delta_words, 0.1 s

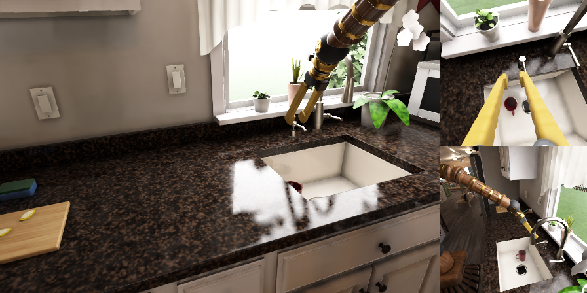R 291 348 1043, -14 85 51, 96 0 26, 35. Camera 696, -1 41 91, 100 3 0

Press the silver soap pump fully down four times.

R right 9 down 2 away 54 tipaway 1 cw 6 close 35
